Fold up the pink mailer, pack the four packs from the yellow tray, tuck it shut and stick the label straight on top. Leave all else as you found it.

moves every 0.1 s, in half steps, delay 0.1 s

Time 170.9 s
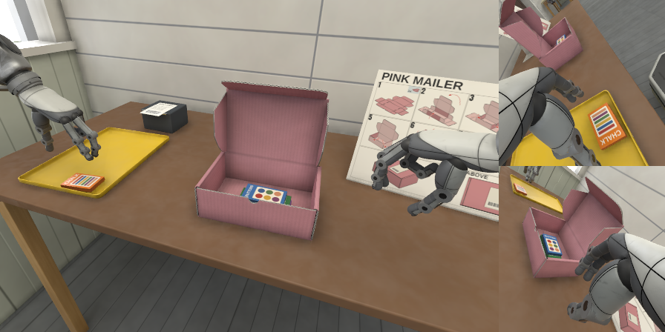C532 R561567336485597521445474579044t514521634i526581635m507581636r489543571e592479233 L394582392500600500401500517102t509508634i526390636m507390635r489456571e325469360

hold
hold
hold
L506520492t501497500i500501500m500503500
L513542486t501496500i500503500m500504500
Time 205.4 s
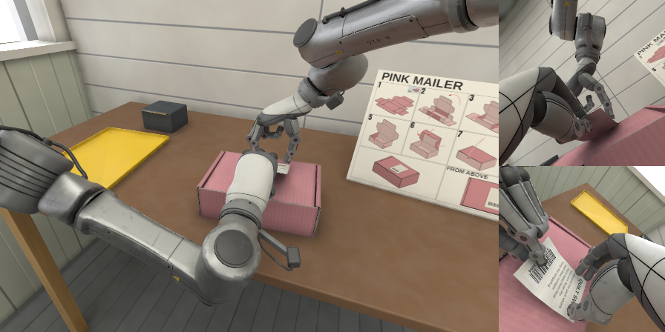C532 R515577384500600500403500523045t513520634i525581636m507582635r489544572e566488308 L512575365521547586490588455000t518455633i518443635m507451568r489454560e416558334

R498522499 Lt499492497i502508497
R499514498 Lt500497499i501503499
Rt500501500 Lt500500499i500499500
Ri500501500 Lt500501500
Li499499500
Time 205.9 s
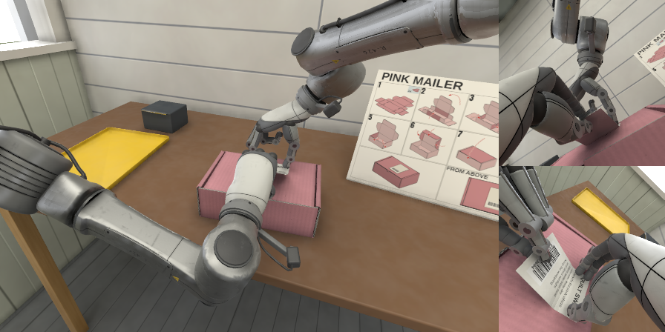C532 R515581384500600500403500523046t513519634i525581635m507581635r489544572e565491308 L512575365521547586490589455000t517457634i518443635m507452568r489454560e416558334

Rm499501501 Lt500501500i499498500
Lt500502500i499496500
Lt499507499i499492500m500501503r500501503
Rt500501500 Lt499510500i499491501m500502505r500502506
Lt498510500m500501508r500503507
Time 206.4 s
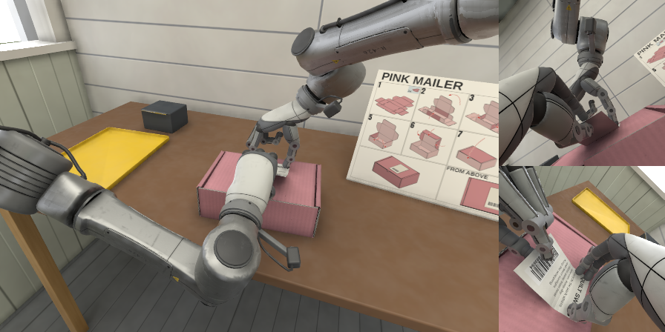C532 R515581384500600500403500523046t513519634i525581635m507581635r489544572e565491308 L512575365521547586490589455002t516463634i517437635m507452570r489454562e416558334

Rm500501502 Lt499507500m500500505r500502507
Ri501501500 Lt499505500m500500503r500501505
Rm500502502 Lt500502500i500499500m500500502
Lm500500502r500500502
Rt500502500i500499500 Lt500499500m500500502
Lt500498500m500500502
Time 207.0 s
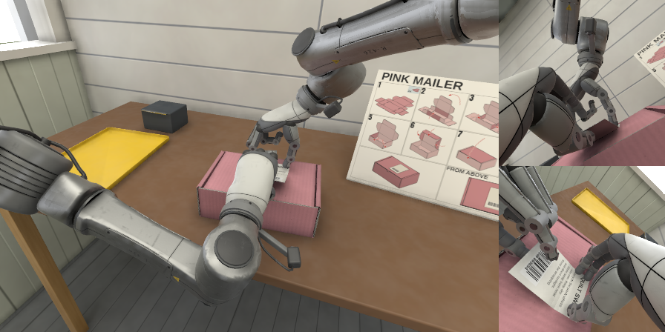C532 R515581384500600501403500523046t513519634i526582635m507581635r489544572e565491308 L512575364521546586490589455013t515472634i517431636m507453577r489457571e416558334

Ri499499500 Lt500497500m500500502
Lm500500502
Lt500498501
Rm500503502 Lt500498501
hold
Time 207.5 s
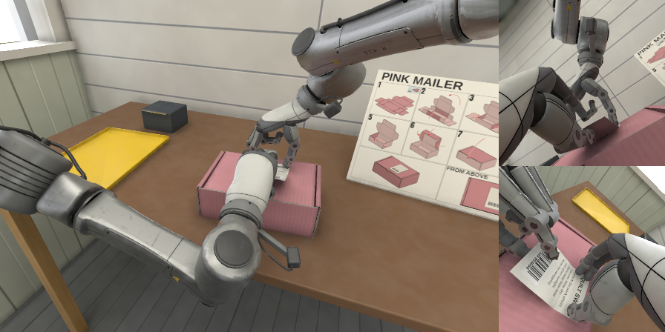C532 R515581384500600501403500523046t513519634i525581635m507581635r489544572e565491308 L512575364521546586490589455010t515469634i517431636m507453580r489457571e416558334

L499500502t500499500
hold
hold
Rt500503500 Lt500500499
Rm499504502
